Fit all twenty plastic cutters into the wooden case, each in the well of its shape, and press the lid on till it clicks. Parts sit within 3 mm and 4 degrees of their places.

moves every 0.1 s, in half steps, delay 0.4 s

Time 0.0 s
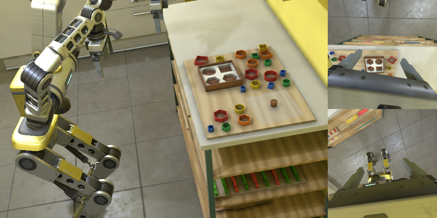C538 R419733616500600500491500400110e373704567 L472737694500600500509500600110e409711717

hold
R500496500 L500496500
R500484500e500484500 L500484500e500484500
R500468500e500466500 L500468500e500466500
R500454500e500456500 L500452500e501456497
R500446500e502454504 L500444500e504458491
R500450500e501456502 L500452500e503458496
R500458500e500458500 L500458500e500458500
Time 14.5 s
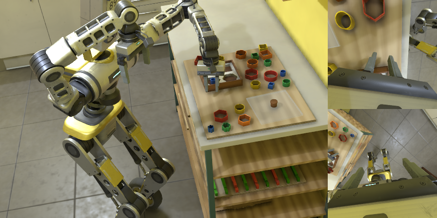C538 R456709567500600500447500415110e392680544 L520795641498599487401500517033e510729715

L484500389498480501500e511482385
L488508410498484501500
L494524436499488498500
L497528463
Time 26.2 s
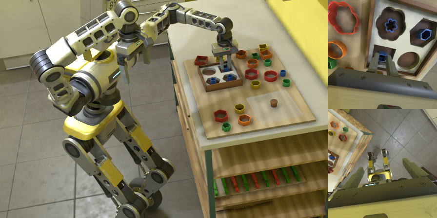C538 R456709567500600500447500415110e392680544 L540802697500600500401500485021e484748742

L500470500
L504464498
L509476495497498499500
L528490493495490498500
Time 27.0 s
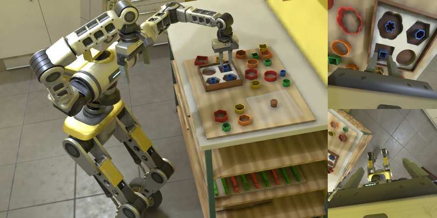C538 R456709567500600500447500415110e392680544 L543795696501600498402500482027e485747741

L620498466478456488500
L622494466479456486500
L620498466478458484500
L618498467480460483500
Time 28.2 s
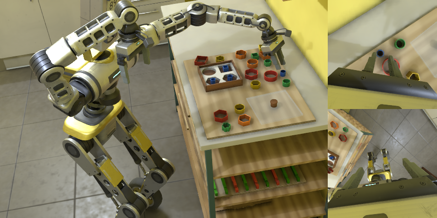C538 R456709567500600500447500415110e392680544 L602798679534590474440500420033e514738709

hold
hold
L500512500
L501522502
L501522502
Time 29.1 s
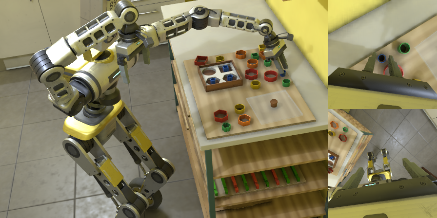C538 R456709567500600500447500415110e392680544 L604802680535590474441500420033e515740708

hold
hold
L500496500
L500476500
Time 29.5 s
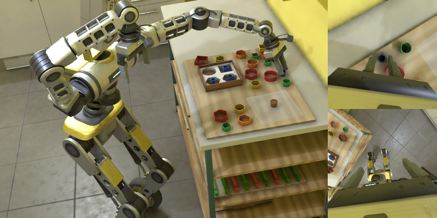C538 R456709567500600500447500415110e392680544 L604803680536590474441500419024e515740708

L500452500
L494442501
L484450504500502500500
L457470508500508500500e472478550
L428490512500514500500
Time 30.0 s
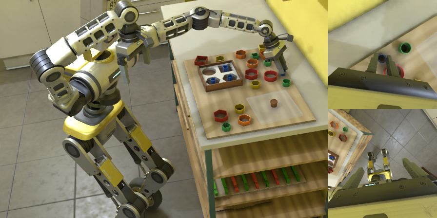C538 R456709567500600500447500415110e392680544 L604800680535590474441500420024e514738708

L396502516500518500500
L379502518501522502500
L372500522501524502500
L372498522500524500500
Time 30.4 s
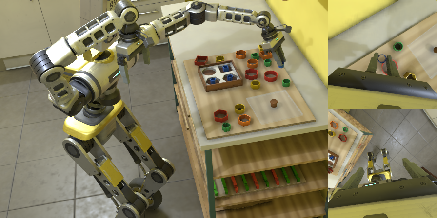C538 R456709567500600500447500415110e392680544 L597791681535590473438500422024e508734719

L370500523498524501500
L369500521499526503500
L370502523501526502500
L372502522501524502500
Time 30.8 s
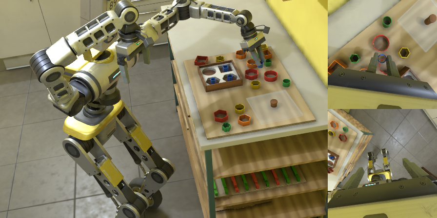C538 R456709567500600500447500415110e392680544 L572791684530590468426501433024e489744738

L378502521501522502500
L389502520501520502500e410540512
L414508516501516502500e428530505
L443514511499512503500e451522500
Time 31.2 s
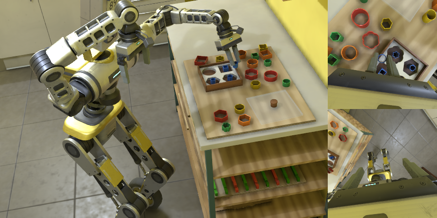C538 R456709567500600500447500415110e392680544 L544791689524590463415501447024e468757747

L471512505
hold
hold
hold
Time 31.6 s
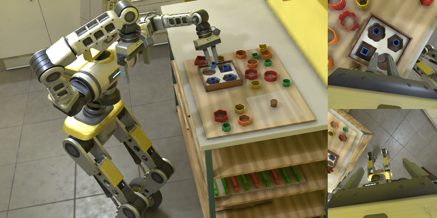C538 R456709567500600500447500415110e392680544 L523793692519590460409501459024e453764748

L501508502
L501516502
L501526502
L499530503
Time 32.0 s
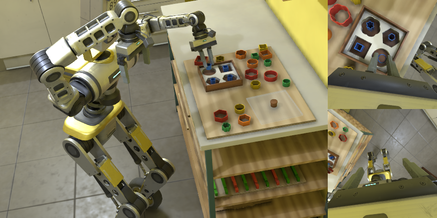C538 R456709567500600500447500415110e392680544 L521793692518590460408500460024e452765748

L498526501499500498500
L500518500
L500510500
hold
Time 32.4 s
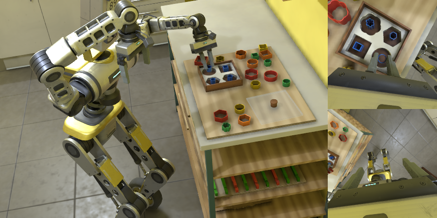C538 R456709567500600500447500415110e392680544 L521799693518590460408500460024e450765748

hold
L500500500500502500506
hold
hold
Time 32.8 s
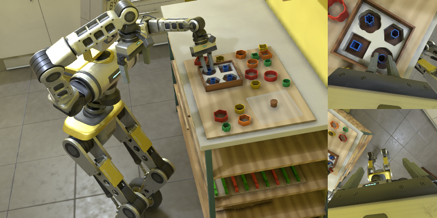C538 R456709567500600500447500415110e392680544 L521800693518590459409500460024e449765748

hold
L500498500
L500480500e505506497
L499464498
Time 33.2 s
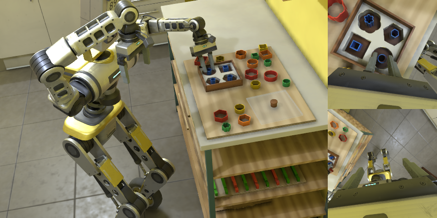C538 R456709567500600500447500415110e392680544 L521800693518590459408500460030e449765748

L501468493501498502500
L503484483503498501500
L505496457505498502500
L506500428506496504511
L508500400509494504500e597460489
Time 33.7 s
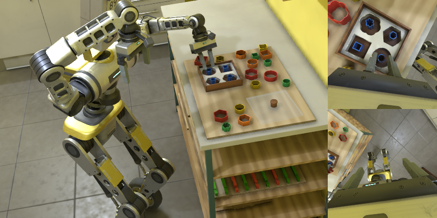C538 R456709567500600500447500415110e392680544 L522795692518590460409500460030e451765748

L509500381509492504500
L511500371512492505500
L508502370512492505500
L511502371510492506500
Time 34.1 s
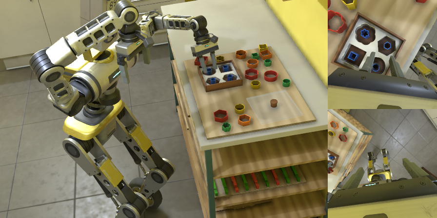C538 R456709567500600500447500415110e392680544 L523795678517592465410500457041e464759748

L509502372510492506500
L511500371510492506500
L511500371510492506500e585436354
L513500370510492506500
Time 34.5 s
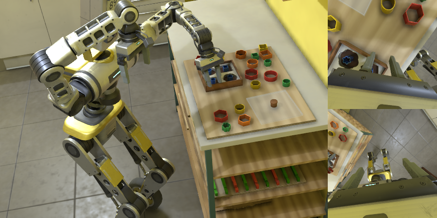C538 R456709567500600500447500415110e392680544 L525795651515595474412501452041e495740734

L513500370510492506500
L509500377508492507500
L509502390507492505500
L508516418504494504500
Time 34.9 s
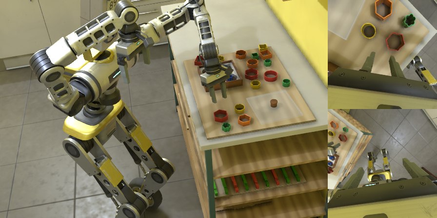C538 R456709567500600500447500415110e392680544 L528795620511598484415501447041e515727703

L505528444504498503500
L504524473
L503508492500500500500
hold
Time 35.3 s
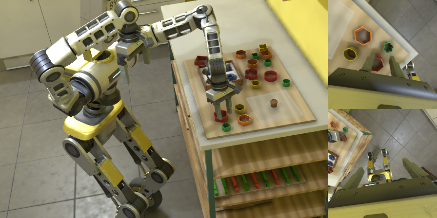C538 R456709567500600500447500415110e392680544 L530798599507599490418500443041e519726676

hold
hold
L500500500
L500506500
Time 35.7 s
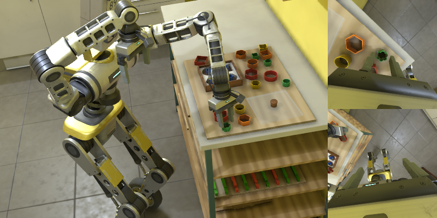C538 R456709567500600500447500415110e392680544 L530800597507599491418501443041e520728672

L500518500
L500524500
L500518500
L500510500
L500504500
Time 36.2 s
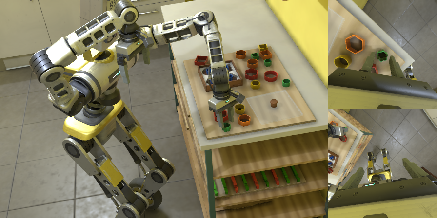C538 R456709567500600500447500415110e392680544 L530801597507599490418500443041e520728672

L500502500498500501488
hold
L500500500500500500500
hold
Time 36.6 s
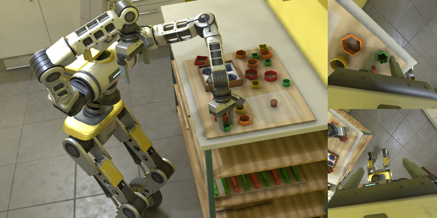C538 R456709567500600500447500415110e392680544 L530804597507599490418500443041e520730671

L500486500e497486499
L500462500
L499446503
L501444511
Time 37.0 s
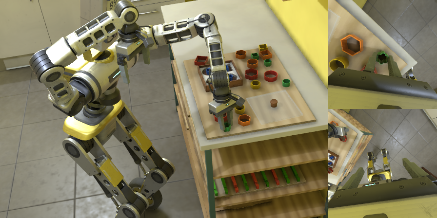C538 R456709567500600500447500415110e392680544 L530804597507599490418500443032e520730672

L505460529
L510480555500498500500
L516496586
L521500608500498500500
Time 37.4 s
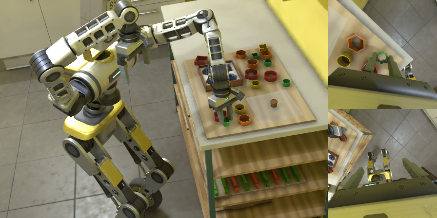C538 R456709567500600500447500415110e392680544 L530794598507599490418500443032e519725674

L521502622500496500500
L520500624e470512614
L523500625
L522500623503498501500
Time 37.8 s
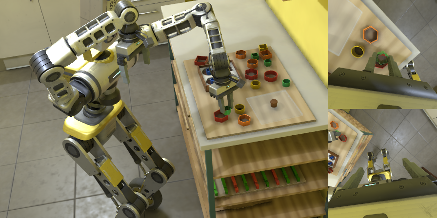C538 R456709567500600500447500415110e392680544 L533792615508599490419500442032e518725690

L522502623503496501500
L523500625
L521500622500496500500
L519500614
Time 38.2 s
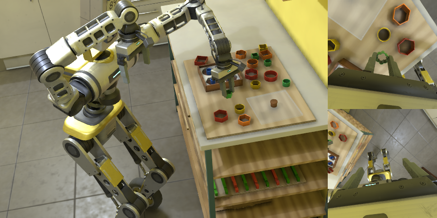C538 R456709567500600500447500415110e392680544 L538792641508599490420500440032e510729715

L517504592
L514510567
L508512538503498501500
L504508516
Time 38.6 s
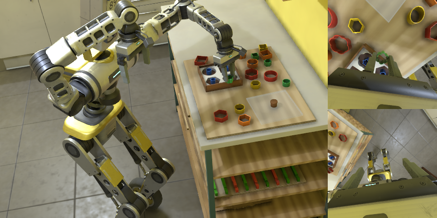C538 R456709567500600500447500415110e392680544 L542792667508599490421500438032e497739732

hold
hold
hold
L500508500499500498500
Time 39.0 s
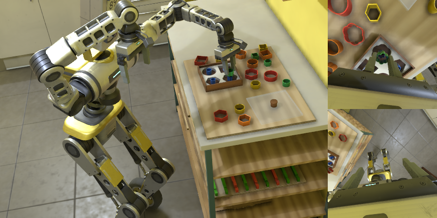C538 R456709567500600500447500415110e392680544 L544794677507599491422500438032e492742736

L502516499496500497500
L500526500
L500530500
L500526500
L500518500
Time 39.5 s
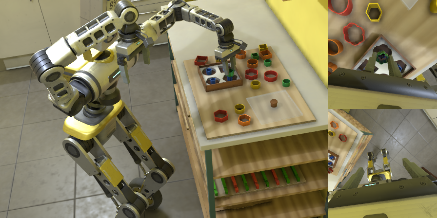C538 R456709567500600500447500415110e392680544 L544796677508599490422500438032e492743737

hold
hold
hold
L500500500500500500506
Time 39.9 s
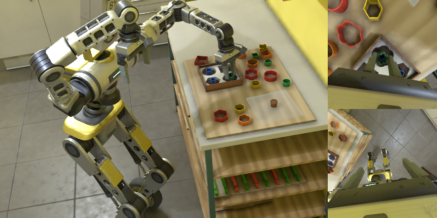C538 R456709567500600500447500415110e392680544 L544801677509599489422500438032e491743737

hold
hold
hold
L500490500
L500470500
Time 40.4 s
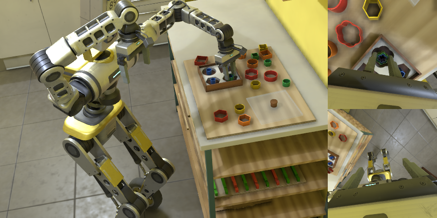C538 R456709567500600500447500415110e392680544 L544801677509599489422500438038e491743737

L503464501500498500500
L505476506500494500500
L519490524500484500500
L537496546500468500500
L557500568501454502500
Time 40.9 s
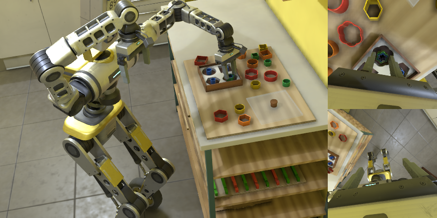C538 R456709567500600500447500415110e392680544 L544797677509599489422500437038e491743737

L573502586501440502500
L580500596500432500500
L582500600502432499500
L581500598502434499500
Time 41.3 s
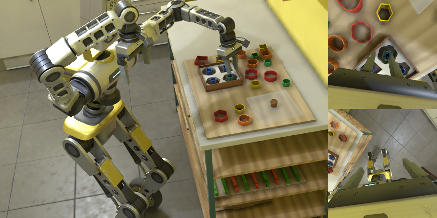C538 R456709567500600500447500415110e392680544 L549795684510599491434500425038e491743737

Re501500502 L577500591502436499500e532476470
L563508576502448499500
L546520555502462499500
L525528532500478500500
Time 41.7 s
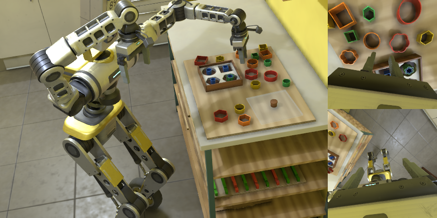C538 R456709567500600500447500415110e392680544 L568795707512599497482500402038e494742735

L513516513
L504504503502498499500
L500500500502500499500
hold
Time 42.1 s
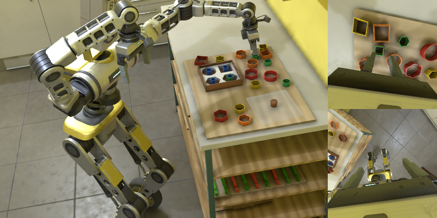C538 R456709567500600500447500415110e392680544 L578799719512599501512500401038e500738729

L500506500
L500518500500502500500
L500524500
L500518500
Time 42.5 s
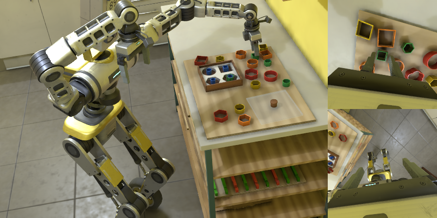C538 R456709567500600500447500415110e392680544 L578799720512599502513500401038e500738729

L500510500
hold
hold
L500500500500500500489
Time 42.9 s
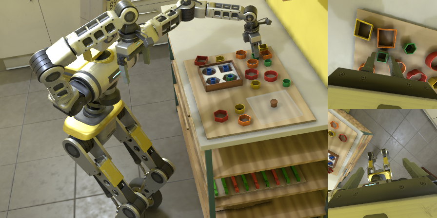C538 R456709567500600500447500415110e392680544 L578803720512599502512500401038e501739728

hold
hold
hold
L500496500
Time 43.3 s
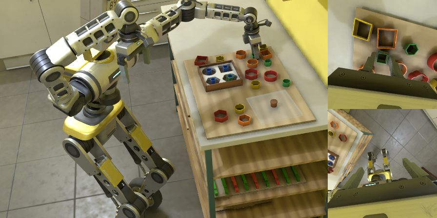C538 R456709567500600500447500415110e392680544 L578804720512599502512500401038e501739728

L500474500
L499450498
L496444496
L487450493
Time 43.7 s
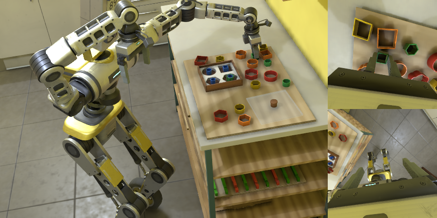C538 R456709567500600500447500415110e392680544 L578803720512599502512500401029e501739728

L471470483
L452490471
L432500458500498500500
L417502450
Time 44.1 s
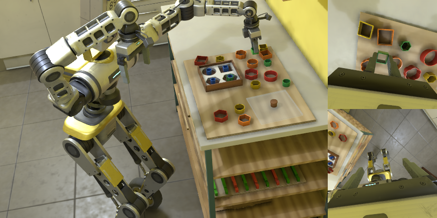C538 R456709567500600500447500415110e392680544 L577793719512599502512500401029e499738730

L410500447500498500500
L412502446498498501500
L418502448
L423502454499498503500e473522514
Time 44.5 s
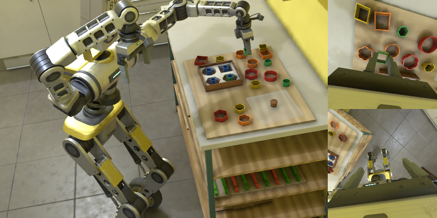C538 R456709567500600500447500415110e392680544 L561792709513599502513501401029e490743737

L440508465e480518510
L461514477e490514503
L480514488
hold
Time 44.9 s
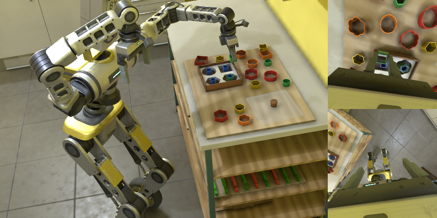C538 R456709567500600500447500415110e392680544 L546792700513599502514500401029e483749742

hold
hold
L501508502
L501516502
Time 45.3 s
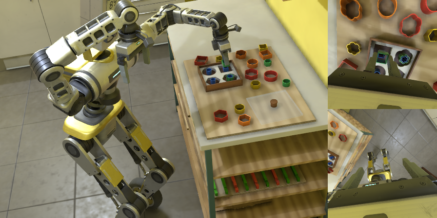C538 R456709567500600500447500415110e392680544 L541794697512599502515500401029e481751743

L499526503
L500530500
L500526500
L500518500
L500510500
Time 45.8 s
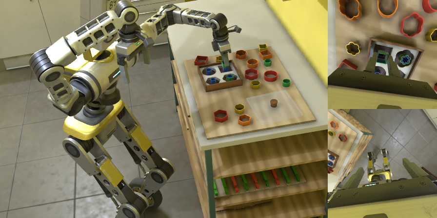C538 R456709567500600500447500415110e392680544 L541796697512599502515500401029e480751743

hold
hold
L500500500499500498506
hold
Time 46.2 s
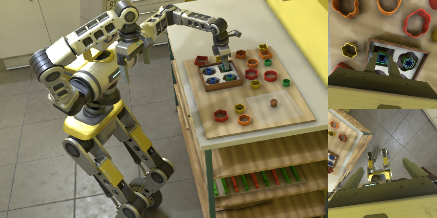C538 R456709567500600500447500415110e392680544 L541801697512599502515500401029e480751743

hold
hold
L500496500
L500480500
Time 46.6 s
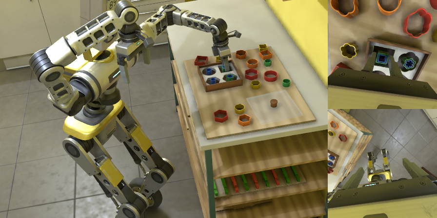C538 R456709567500600500447500415110e392680544 L541801697513599502515500401035e480751743

L500464500
L504468500
L516482501502502499500
L543494505501506497500
L567498509500512496504
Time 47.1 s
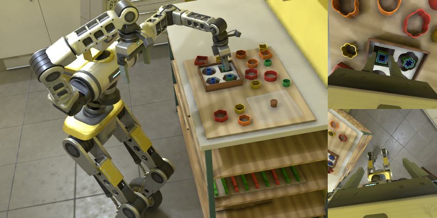C538 R456709567500600500447500415110e392680544 L541799697513599502515500401035e480751743

L591500512502516495500
L610500514501518493500
L619500514500518491500
L617500515500518491500
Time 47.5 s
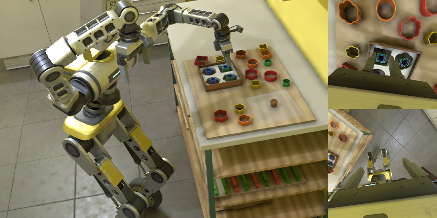C538 R456709567500600500447500415110e392680544 L547795698514599501512500401035e484747741

L613498515500518491500
L603502513500518491500
L579516510501514493500
L551530508502508495500
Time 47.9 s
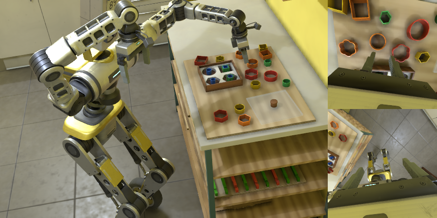C538 R456709567500600500447500415110e392680544 L573795701519598499497500400039e497739732

L525524505500504496500
hold
hold
hold
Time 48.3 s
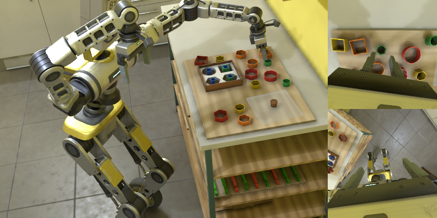C538 R456709567500600500447500415110e392680544 L590798703523597497487500401039e507737720

L500512500
L500524500
L500522500e504496494
L500514500e506498495
